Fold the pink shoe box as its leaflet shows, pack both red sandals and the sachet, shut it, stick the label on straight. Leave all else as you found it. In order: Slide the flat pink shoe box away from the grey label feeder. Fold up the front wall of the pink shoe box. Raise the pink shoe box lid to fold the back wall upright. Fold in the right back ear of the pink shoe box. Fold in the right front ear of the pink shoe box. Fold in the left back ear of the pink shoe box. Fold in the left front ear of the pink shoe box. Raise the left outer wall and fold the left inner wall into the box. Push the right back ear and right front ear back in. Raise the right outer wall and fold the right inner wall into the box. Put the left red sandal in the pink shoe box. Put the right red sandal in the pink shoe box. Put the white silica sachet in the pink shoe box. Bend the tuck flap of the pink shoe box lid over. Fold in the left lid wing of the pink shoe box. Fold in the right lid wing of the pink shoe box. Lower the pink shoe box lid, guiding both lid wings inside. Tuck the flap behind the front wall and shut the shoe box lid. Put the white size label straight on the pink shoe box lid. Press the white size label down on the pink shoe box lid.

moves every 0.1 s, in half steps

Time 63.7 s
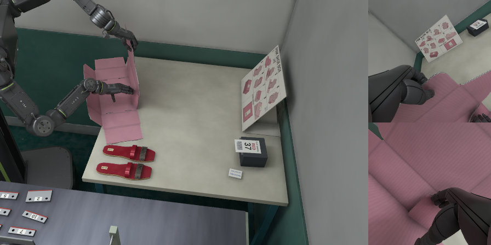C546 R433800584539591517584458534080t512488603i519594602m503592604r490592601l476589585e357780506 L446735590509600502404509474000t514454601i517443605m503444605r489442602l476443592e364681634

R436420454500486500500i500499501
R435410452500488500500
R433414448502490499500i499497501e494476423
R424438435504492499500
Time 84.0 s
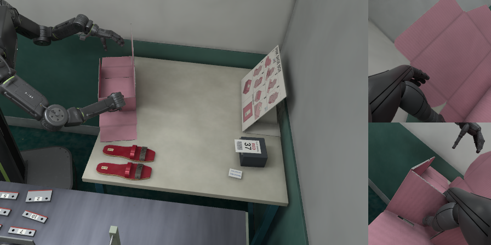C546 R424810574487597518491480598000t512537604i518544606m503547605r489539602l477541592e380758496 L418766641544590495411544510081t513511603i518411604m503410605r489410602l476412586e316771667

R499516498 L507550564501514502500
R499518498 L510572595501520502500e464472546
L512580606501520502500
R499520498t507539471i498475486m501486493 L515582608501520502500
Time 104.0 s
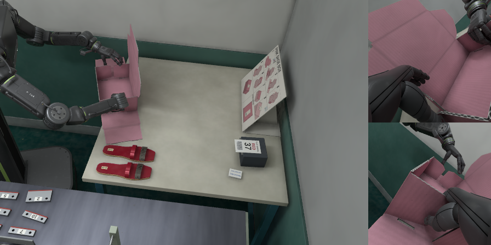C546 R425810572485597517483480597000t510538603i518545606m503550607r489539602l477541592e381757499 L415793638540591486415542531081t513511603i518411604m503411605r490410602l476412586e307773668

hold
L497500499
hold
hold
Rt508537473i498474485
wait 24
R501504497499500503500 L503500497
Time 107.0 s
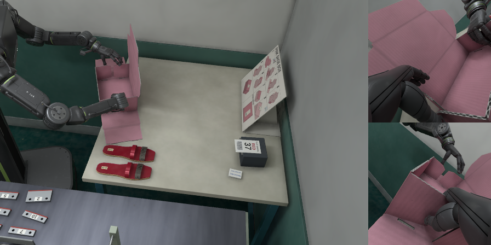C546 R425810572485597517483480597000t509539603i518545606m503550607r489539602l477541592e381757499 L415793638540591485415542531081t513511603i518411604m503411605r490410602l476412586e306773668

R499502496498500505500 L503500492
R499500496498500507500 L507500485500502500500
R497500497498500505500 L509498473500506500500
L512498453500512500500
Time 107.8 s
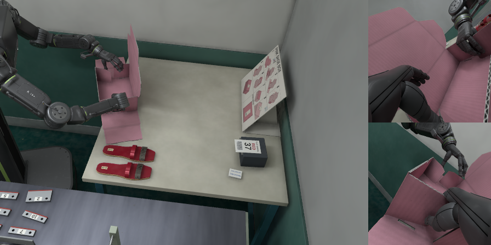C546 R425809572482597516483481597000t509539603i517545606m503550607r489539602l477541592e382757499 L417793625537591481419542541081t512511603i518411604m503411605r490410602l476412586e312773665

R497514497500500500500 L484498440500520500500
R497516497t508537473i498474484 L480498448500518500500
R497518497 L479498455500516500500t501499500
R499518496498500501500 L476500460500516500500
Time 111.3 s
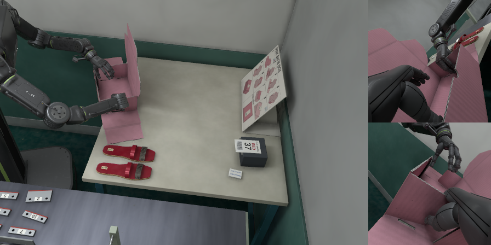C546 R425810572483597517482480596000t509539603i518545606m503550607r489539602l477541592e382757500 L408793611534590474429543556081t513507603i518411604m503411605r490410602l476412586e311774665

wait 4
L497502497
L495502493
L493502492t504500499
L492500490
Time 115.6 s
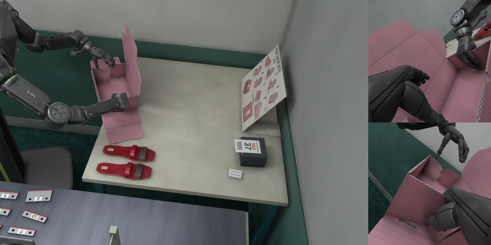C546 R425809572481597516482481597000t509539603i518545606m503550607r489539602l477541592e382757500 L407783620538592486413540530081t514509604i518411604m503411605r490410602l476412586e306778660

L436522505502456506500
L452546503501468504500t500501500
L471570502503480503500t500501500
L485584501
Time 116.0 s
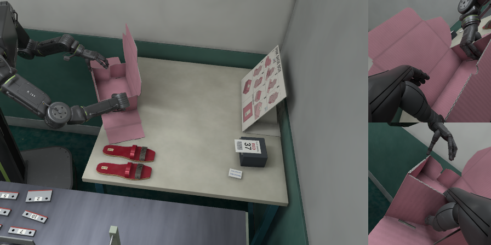C546 R425809572481597516483481597000t509539603i518545606m503550607r489539602l477541592e382757500 L398788621537593494408538512081t513511603i518411604m503411605r490410602l476412586e296783652

L494568500
hold
hold
hold
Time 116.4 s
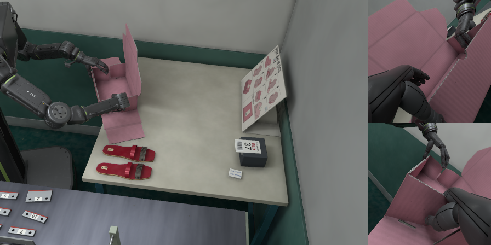C546 R425809572481597516483481597000t509539603i518545606m503550607r489539602l477541592e382757500 L398797621537593496408537511081t513511603i518411604m503411605r490410602l476412586e292784650

hold
hold
R497500499500500504500 L504500500
R497498499 L510500503
R499498498498502507500 L518500504500504500500
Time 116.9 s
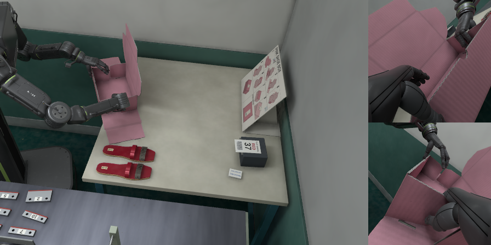C546 R425809572480597516483481597000t509539603i518545606m503550607r489539602l477541592e382757500 L399797621537593496408537511081t513511603i518411604m503411605r490410602l476412586e293784650

R501498497498506507500 L528500507500508500500
R503498497500510506500 L536498510500512500500
R505500496500514504500 L543498512499516498500
R507500495501516504500e500496489 L547498512499518498500t500498501
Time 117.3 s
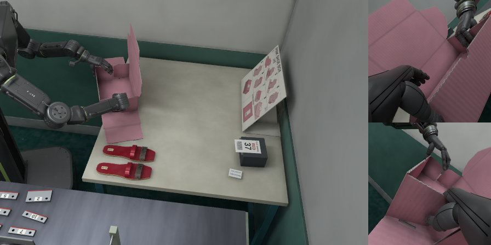C546 R426809571480596516489481598000t509539603i518545606m503550607r489539602l477541592e382757500 L404797622537593494409537517081t512513602i518411604m503411605r490410602l476412586e298783653

R507500495499516503500e500496489 L547500512499520498500t500497501
R505500496 L535500508
L519498506t501496501
R499500498501502504500 Lt501496501
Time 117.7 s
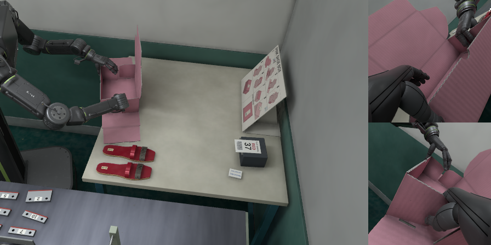C546 R427809571481597517494482598000t509539603i518546606m503550607r489539602l477541592e382756497 L410797624536593491410537524081t512512602i518411604m503411605r490410602l476412586e304780658

L500498500500502500500t501495502
hold
Lt501495502
hold
hold
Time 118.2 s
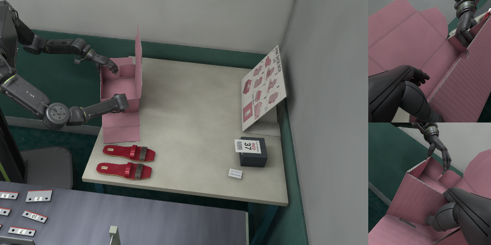C546 R427809571481597518495481598000t509539603i518546606m503550607r489539602l477541592e381756497 L410797624536593490410537524081t512511603i518411604m503411605r490410602l476412586e304779659

L491498493502490510500t501495502
L482498486502478523500
L475496479504470533500
L471498479505466537500t501500500
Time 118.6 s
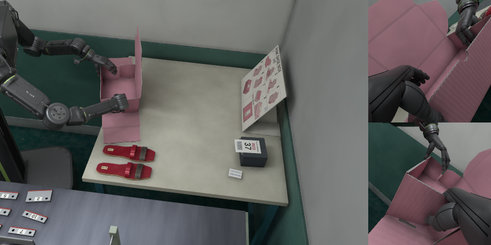C546 R427809571481597518495481598000t509539603i518545606m503550607r489539602l477541592e381756497 L408797622528596494406529517081t513507604i518411604m503411605r490410602l476412586e306781655

L475512484505472530500t500503499
L480526493504480522500
R496502501 L486534508t499503499
L490534519
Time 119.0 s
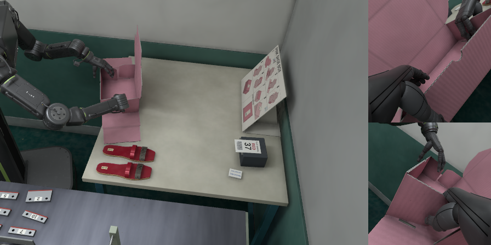C546 R427809571481597518495481598000t509539603i518545606m503550607r489539602l477541592e381756497 L404800621515599499401515505081t513510603i518411604m503411605r490410602l476412586e308783650

R496504501501500502500 L492522531501498502500
R496506501 L492512535
R496510500500500500500 L493504528
R497514499499500498500
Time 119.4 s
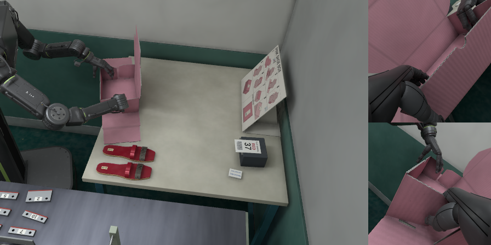C546 R427809571482597518495481598000t509539603i518545606m503550607r489539602l477541592e381756497 L403803626514599499401514504081t513511603i518411604m503411605r490410602l476412586e305783652

R497518499501500497500
R496520500501500497500 L500492500
R496520500 L501452497
L499412498
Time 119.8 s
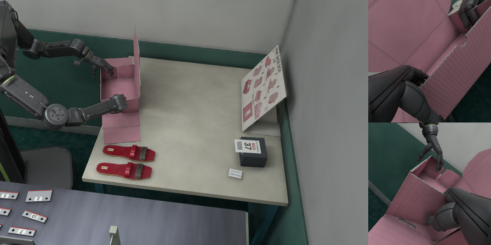C546 R427810571485597519495480598000t509539603i518545606m503550607r489539602l477541592e381757497 L402801626514599499401514504081t513511603i518411604m503411605r490410602l476412586e306782653

L482408522501506497500e515470552
L460436552501512497500e474456585
L438478585501518497500
L421506609500522496500
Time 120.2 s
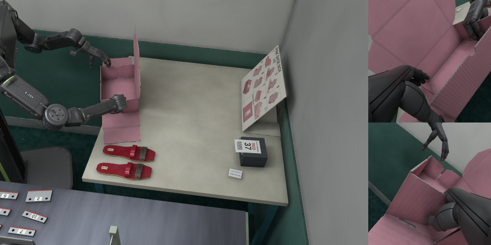C546 R427810571485597519495480598000t509539603i518545606m503550607r489539602l477541592e381757497 L398790632516599499402516509081t513511603i518411604m503411605r490410602l476412586e304777663

L415522620500526496500
L412526623500526494500
R497518497 L412530623500526494500
L416536617500524494500
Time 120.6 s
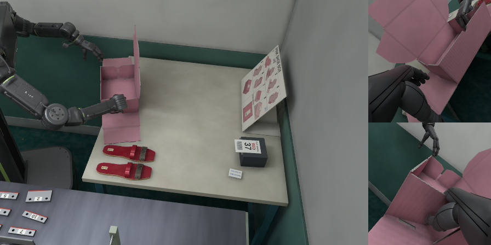C546 R427810571485597519495480598000t509539603i518545606m503550607r489539602l477541592e381757497 L384794651518598496404519523081t513511603i518411604m503411605r490410602l476412586e283763678

L429558600500518496500e421400551
L442582578501512497500e450440525
L456612553
L465626537
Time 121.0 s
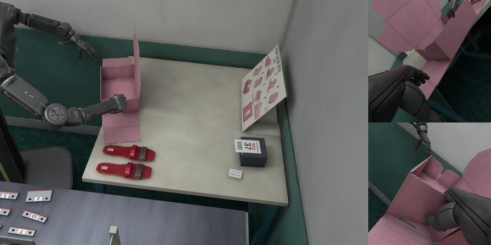C546 R427810571485597519495480598000t509539603i518545606m503550607r489539602l477541592e381757497 L374805665520598495407521531081t512511603i518411604m503411605r490410602l476412586e273750684

L475600520
L486560509
hold
hold
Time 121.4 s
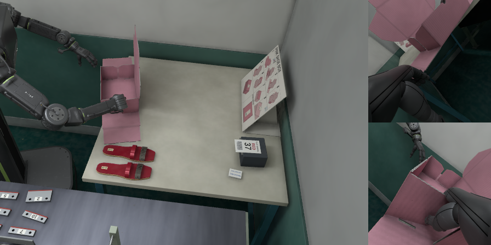C546 R427810571485597519495480598000t509539603i518545606m503550607r489539602l477541592e381757497 L371818668520598495407521531081t512511603i518411604m503411605r490410602l476412586e272753683

L501502497500500500500
L501500497
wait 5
L501498497
hold
hold
hold
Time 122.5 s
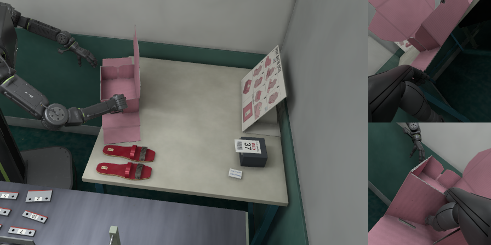C546 R427810571485597519495480598000t509539603i518545606m503550607r489539602l477541592e381757497 L371818668520598495407521531081t512511603i518411604m503411605r490410602l476412586e272753683

L502500499
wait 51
Lt500502499i500497499m500499500
Lt500508496i500490495m500493497r500497499l500499499
Lt498514492i500484490m500486492r500490495l499494496
Lt500517488i500483487m500482488r500485490l499489491
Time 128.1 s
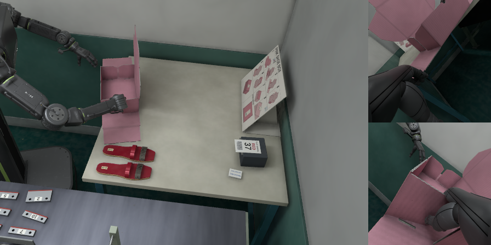C546 R427810571485597519495480598000t509539603i518545606m503550607r489539602l477541592e381757497 L371818668520598495407521531081t512519600i518403601m503404601r490406600l476412585e272753683

Lm501488491r500484489l499486488
Lm501492493l498488488
Lt500502497r500494495
hold
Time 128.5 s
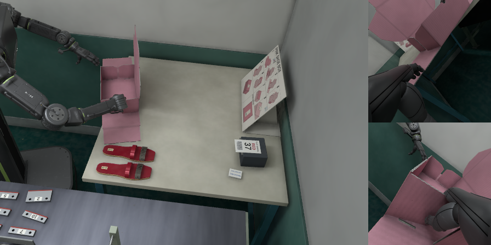C546 R427810571485597519495480598000t509539603i518545606m503550607r489539602l477541592e381757497 L371818668520598495407521531081t513530590i518390590m504390591r490390589l475397572e272753683

L501502497t500501499l499498497
L503516497
L506534493
L510550492
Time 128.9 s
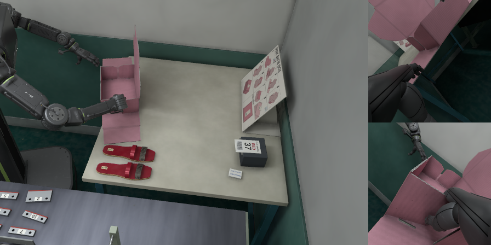C546 R427810571485597519495480598000t509539603i518545606m503550607r489539602l477541592e381757497 L371820667520598495407521531081t512531589i518390590m504389590r490389588l474397572e273754682

L509558490
L512560491
L512560491
L524550489500498500500
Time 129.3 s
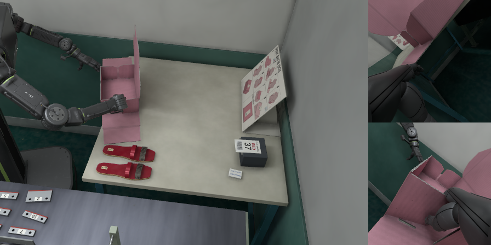C546 R427810571485597519495480598000t509539602i518545606m503550607r489539602l477541592e381757497 L373829666520598495407521531081t513531589i518390590m504389590r490389588l474397572e276760679

L537538486
L554526484
L562518483
L551506487
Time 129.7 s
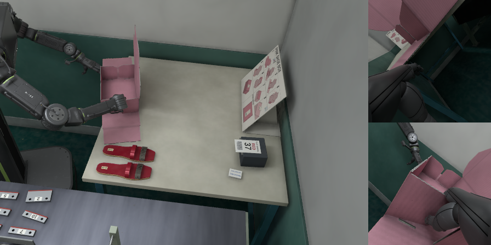C546 R427810571485597519495480598000t509539603i518545606m503550607r489539602l477541592e381757497 L379834664520598495407521530081t513531589i518390590m504389590r490389588l474396572e282767675

L531494492
L515468501493502503500l500498498
L508442505485504506500
L509416507478508508500
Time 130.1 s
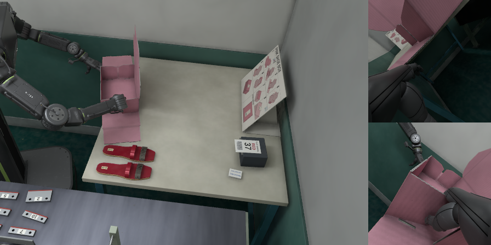C546 R427810571485597519495480598000t509539603i518545606m503550607r489539602l477541592e381757497 L383831664519598492407521530081t513531589i518390590m504390591r490389588l474395570e285767675

L514400503473510508500m499500500
L519394499473516508500
L524392495479520508500m499499500
L530396495487526505500
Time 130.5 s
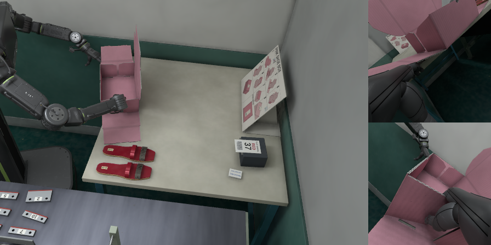C546 R427809571484597519495480598000t509539602i518545606m503551607r489539602l477541592e381757497 L385816664514597478408521534081t513531589i518391590m503390591r490389588l474395569e288761681

L537402495496530501500
L540412493502534499500
L541422491505538496500i500499499
L544432486509544495500
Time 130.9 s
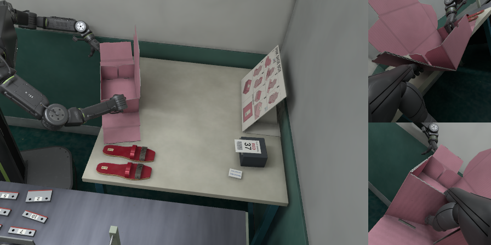C546 R427810571485597519495480598000t509539602i518545606m503551607r489539602l477541592e381757497 L391802663509596475415521549081t513531589i517391590m503389591r490389588l474395569e296757684

L546440480511548494500
L548446475511550494500i500498498
L549450471512548493500i501497498
L548456469512548493500e585486487
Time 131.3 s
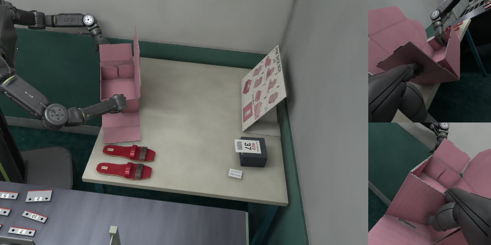C546 R427810571485597519495480598000t509540602i518545606m503551607r489539602l477541592e381757497 L398793660506597479432520570081t513531589i517391590m503389591r490389588l474395569e308757683

L549460465512546493500i501497498m501500500e584476490
L552462463512546491500e584468490
L552464461512542491500e584464490
L540474470510532492500e563470491
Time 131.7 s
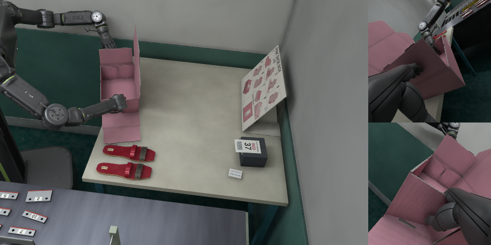C546 R427810571485597518495481598000t509540602i518545606m503551607r489539602l477541592e381757497 L406787655506598483452517586081t513531589i518390589m504389591r490389588l474395569e322753681

hold
L510494492
hold
hold
